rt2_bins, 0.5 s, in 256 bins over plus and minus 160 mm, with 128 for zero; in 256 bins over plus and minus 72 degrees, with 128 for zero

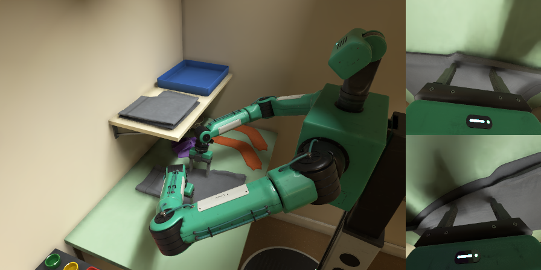R 605 -31 27, -4 20 -98, -99 -17 0, 80. L 567 162 25, 4 -26 -97, 98 18 0, 80. Base. Camera 63 836 953, 43 -71 -56, -85 -53 2

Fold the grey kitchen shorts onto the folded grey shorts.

0 128 128 122 128 128 128 69 128 128 122 128 128 128 69 128 128 128
